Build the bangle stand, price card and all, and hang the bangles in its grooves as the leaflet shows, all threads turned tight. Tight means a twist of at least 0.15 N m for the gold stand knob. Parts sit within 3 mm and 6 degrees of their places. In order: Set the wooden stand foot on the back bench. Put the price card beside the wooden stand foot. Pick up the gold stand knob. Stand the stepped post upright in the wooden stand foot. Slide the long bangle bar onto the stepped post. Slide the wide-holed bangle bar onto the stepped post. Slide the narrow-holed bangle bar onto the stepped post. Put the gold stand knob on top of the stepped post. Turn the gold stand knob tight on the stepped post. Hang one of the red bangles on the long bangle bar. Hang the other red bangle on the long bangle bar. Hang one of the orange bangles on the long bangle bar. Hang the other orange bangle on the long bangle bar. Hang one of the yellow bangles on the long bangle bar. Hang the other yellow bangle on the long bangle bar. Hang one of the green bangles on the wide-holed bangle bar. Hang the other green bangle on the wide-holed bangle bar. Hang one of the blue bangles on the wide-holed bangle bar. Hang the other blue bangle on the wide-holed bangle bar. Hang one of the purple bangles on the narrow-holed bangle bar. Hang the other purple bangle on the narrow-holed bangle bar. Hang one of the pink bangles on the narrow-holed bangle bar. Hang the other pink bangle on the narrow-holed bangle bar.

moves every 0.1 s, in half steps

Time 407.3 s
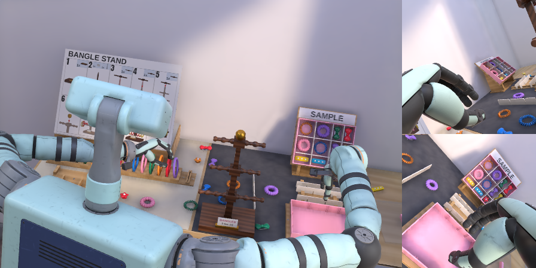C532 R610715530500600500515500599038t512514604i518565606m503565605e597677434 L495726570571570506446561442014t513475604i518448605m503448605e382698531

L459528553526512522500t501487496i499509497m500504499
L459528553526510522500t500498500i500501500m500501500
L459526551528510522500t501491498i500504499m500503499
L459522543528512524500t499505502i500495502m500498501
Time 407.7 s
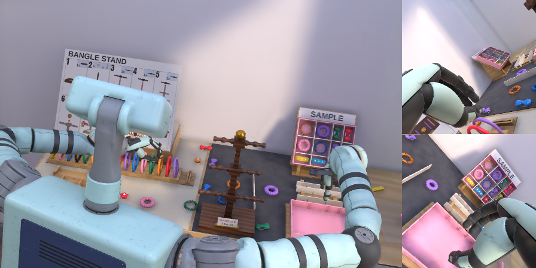C532 R610716530500600500515500599038t512514604i518565606m503565605e597677434 L486733582560578516431561460004t513468603i518452604m503450604e382694532

L458518537528512524500
L458514531528510522500i500496501
L459512525528510522500
L457508517526512522500
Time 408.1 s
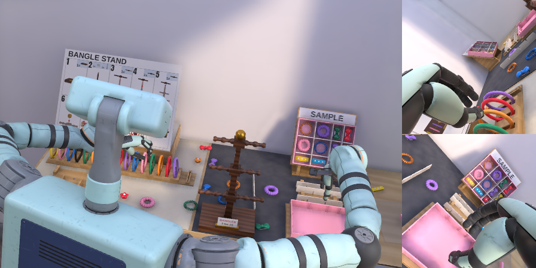C532 R610715530500600500515500599038t512514604i518565606m503565605e597677434 L478737589550582528420556478010t512472604i517449605m503449605e381691532

L458506512526512522500
L459504508528512522500
L458500504528512522500
L456496498526510522500
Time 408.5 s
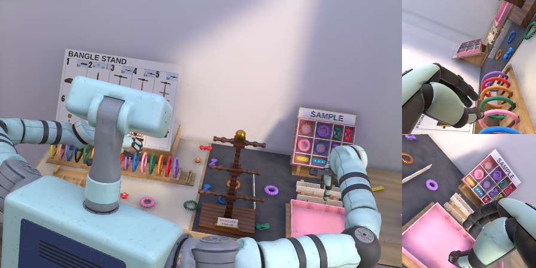C532 R610715530500600500515500599038t512514604i518565606m503565605e597677434 L467739593538582543409543499011t512472604i518449605m503449605e377687531

L458496496526510522500
L458496496528512522500
L458496496528512522500
L458498498526512522500
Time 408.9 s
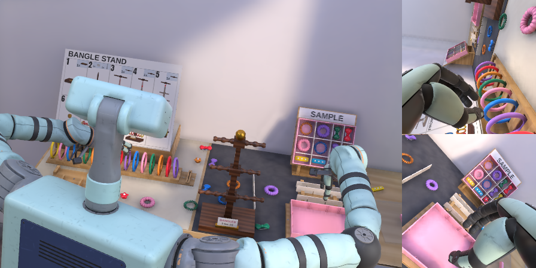C532 R610715530500600500515500599038t512514604i518565606m503565605e597677434 L457739593529576558404525514011t512472604i518449605m503449605e372682528

L461504501526512522500
L475522514519508518500
L488534526511506512500
L496524519
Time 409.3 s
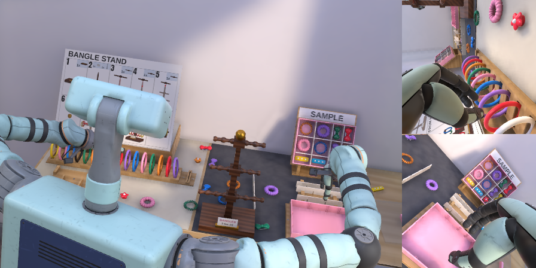C532 R610715530500600500515500599038t512514604i518565606m503565605e597677434 L451743597524571567403510524011t512472604i518449605m503449605e372683528

L499506504502500501500
hold
hold
hold
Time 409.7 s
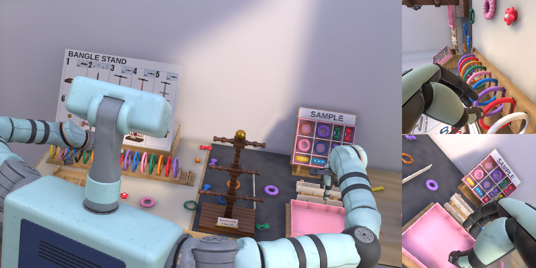C532 R609715530500600500515500599038t512514604i518565606m503565605e597677434 L451745598523570567403509524011t512472604i518449605m503449605e372684528

hold
L500498500
L502498500
L501496498
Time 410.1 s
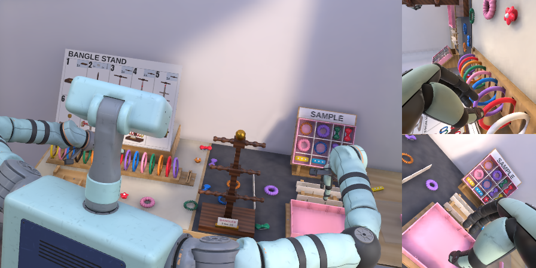C532 R610716531500600500515500599038t512514604i518565606m503565605e597677434 L452745598523570567403509524011t512472604i518449605m503449605e372684528

hold
hold
hold
L503514514
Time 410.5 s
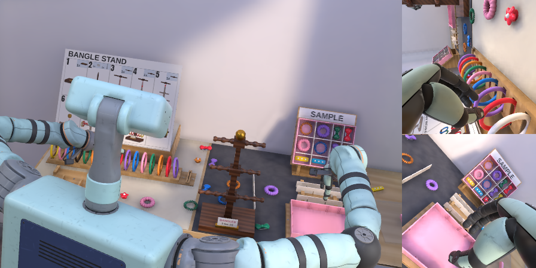C532 R609715530500600500515500599038t512514604i518565606m503565605e597677434 L452745598523570567403509524011t512472604i518449605m503449605e372684528

L509530527500498498500
L507524521
L502510508
hold
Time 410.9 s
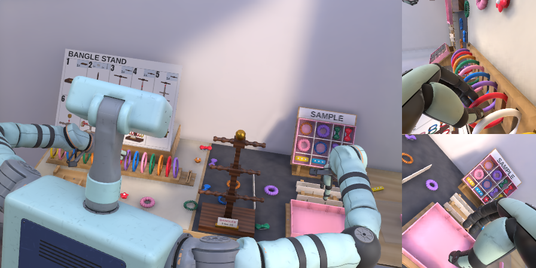C532 R610716531500600500515500599038t512514604i518565606m503565605e597677434 L453750602523570567403510523011t512472604i518449605m503449605e376690530

hold
hold
Lt500497500i500502500m500503500
Lt500495500i500504500m500505500
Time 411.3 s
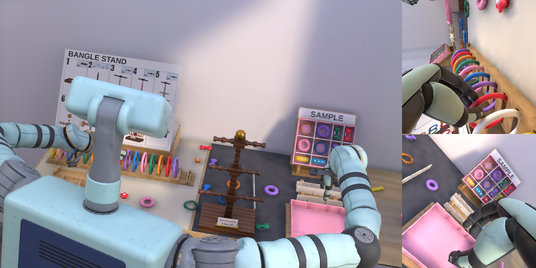C532 R610715530500600500515500599038t512514604i518565606m503565605e597677434 L453750602523570567403510523009t512471605i518450605m503450605e376690530

Lt500495500i500504500m500505500
Lt500495500i500505500m500505500
Lt501498499i500501499m500501499
Lt501493497i500503498m500502498
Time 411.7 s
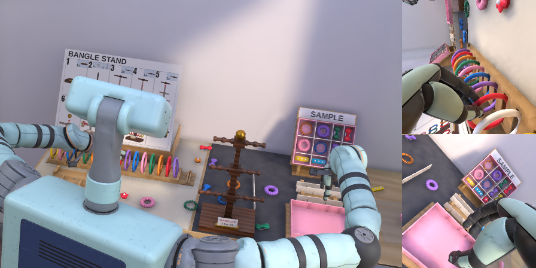C532 R610715530500600500515500599038t512514604i518565606m503565605e597677434 L453750602523570567403510523005t512470605i518452605m503453606e376690530

Lt501491497
L500496498
L501492498t500493498i500504499m501503499
L500486498
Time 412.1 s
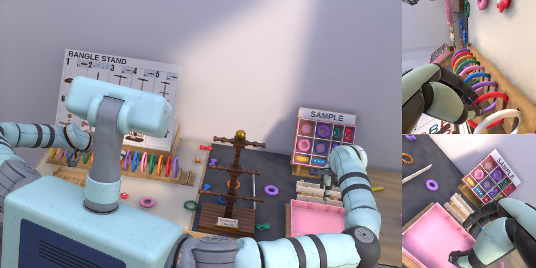C532 R610715530500600500515500599038t512514604i518565606m503565605e597677434 L453749602523570567403510523004t513468604i518452605m503452605e376690530

L500480498
L499468496
L498458490
L495454470
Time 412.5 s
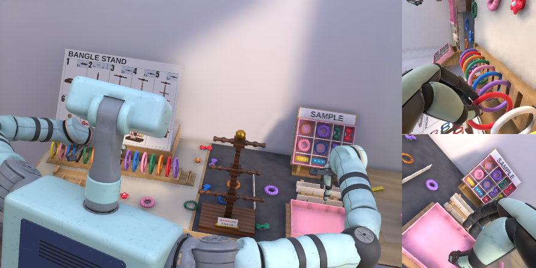C532 R610715531500600500515500599038t512514604i518565606m503565605e597677434 L453744601523570567403510523004t513468604i518452605m504452605e375685529

L494456450
L492458440
L492462442
L495476464
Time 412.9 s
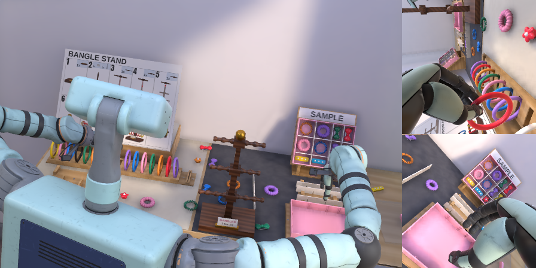C532 R609715530500600500515500599038t512514604i518565606m503565605e597677434 L451734589523570568403510523004t513468604i518452605m504452605e368673525

hold
hold
hold
L536500469508502498500
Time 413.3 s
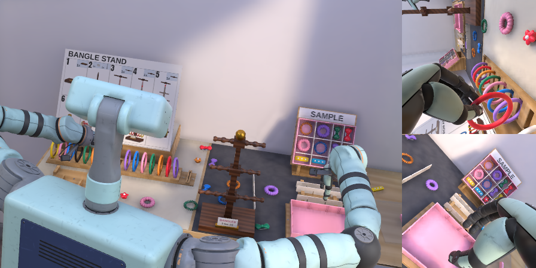C532 R610716531500600500515500599038t512514604i518565606m503565605e597677435 L451734589523570567403510523004t513468604i518452605m504452605e368672524

L572502439514502497500
L582500431516502496500e561456539
L580502433516502496500e563472538
L578504433516502498500e569492539
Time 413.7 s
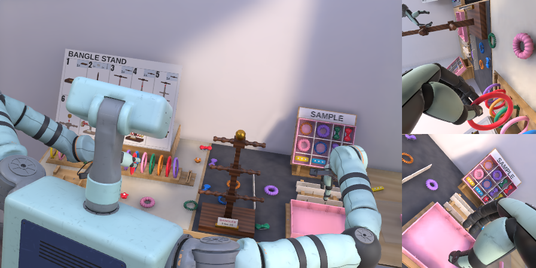C532 R610716530500600500515500599038t512514604i518565606m503565605e597677434 L470735573527560575404510526004t513468604i518452605m504452605e379665531

L578504434516502498500e569508537
L578504432517502496500e575522535
L578504434517502496500e576528533
L581504435516502496500e581536530
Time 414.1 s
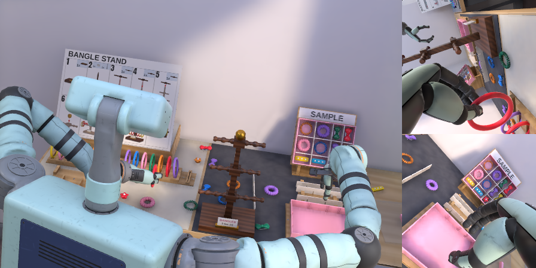C532 R610715530500600500515500599038t512514604i518565606m503565605e597677434 L488737559529550582405509528004t513468604i518452605m504452606e394668539

L583502436516500496500e591540525
L583504436514500499500e595544518
L584502440514500499500e595544510
L582500449512500497500e593540502
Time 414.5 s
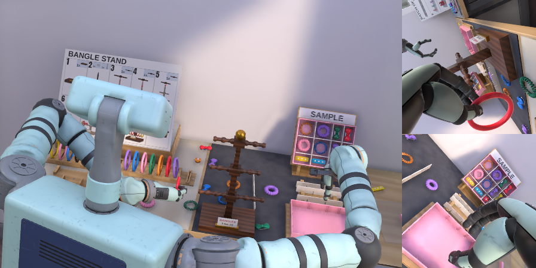C532 R610715530500600500515500599038t512514604i518565606m503565605e597677434 L507738546529540587405507529004t513468604i518452605m504452606e415677542

L579500460508500498500e585532496
L576500475e576522492
L575496486e571512489
L572496491e567508486
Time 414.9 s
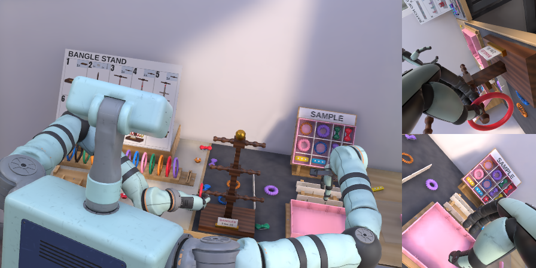C532 R610716530500600500515500599038t512514604i518565606m503565605e597677434 L524738541529538588404507529004t513468604i518452605m504452606e432682540

L570496493e564506482
L562500493e555508482
L548506494e544512485
L526504498e524508490
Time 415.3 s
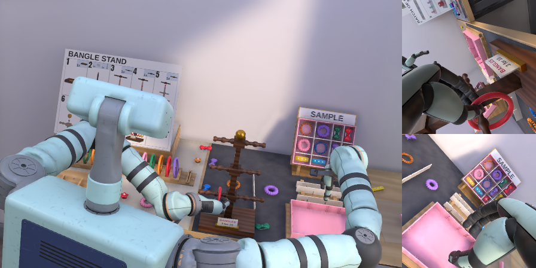C532 R610716530500600500515500599038t512514604i518565606m503565605e597677434 L537740540529538588404507529004t513468604i518452605m504452606e445684537

L506498499t501494498m500504498
hold
hold
hold
hold
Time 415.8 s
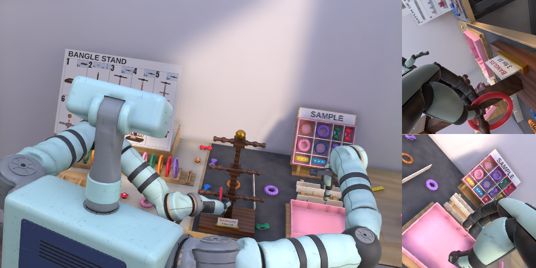C532 R610716530500600500515500599038t512514604i518565606m503565605e597677434 L537740540530538588405507529004t513468604i518452605m504452605e445684536

hold
L496496501
hold
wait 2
L496500499500504500500
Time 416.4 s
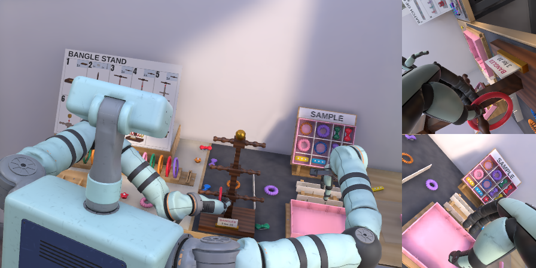C532 R610716530500600500515500599038t512514604i518565606m503565605e597677434 L537740540530538588405507529004t513468604i518452605m504452605e445684536

L494502499500508502500
L496502499
L498502499t501495498i499503499m500502499
L498502499t500498500i500501500m500501500
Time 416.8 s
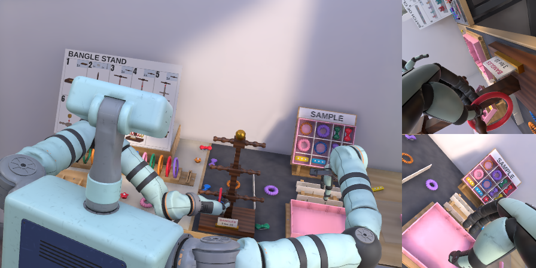C532 R610716530500600500515500599038t512514604i518565606m503565605e597677434 L537741540532538587406506533004t513469604i518452605m504452605e444684537

Lt500501500i500499500m500499500
Lt500501500i500499500
Lt500502500i500498500m500498500
Lt500502500i500497500m500497500
